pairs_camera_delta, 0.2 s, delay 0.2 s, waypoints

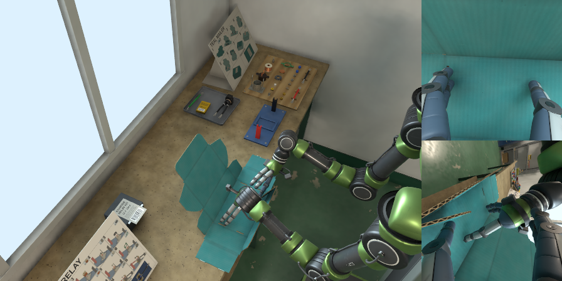R 193 201 1624, -61 77 -19, -25 -41 -88, 126, tips 0 -74 146, 12 75 147, -12 74 147. L 93 282 1659, -35 50 79, 48 -63 61, 126, tips 0 75 145, 12 -74 147, -12 -74 147. Base. Camera 2243, 0 -67 -75

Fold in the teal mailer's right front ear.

R: position x=-12 y=-77 z=+59 rotation rx=-0.4 ry=-0.1 rz=-0.1 grip=-1 thumb thumb_x=+0 thumb_y=-1 thumb_z=-1 index index_x=+0 index_y=+0 index_z=+0 middle middle_x=+0 middle_y=+0 middle_z=+0 | L: position x=+2 y=+9 z=+7 rotation rx=-0.5 ry=+0.5 rz=-0.4 grip=-9 thumb thumb_x=+0 thumb_y=-10 thumb_z=+3 middle middle_x=+0 middle_y=+20 middle_z=+6 | base forward=+0 left=+0 turn_left=+0.0
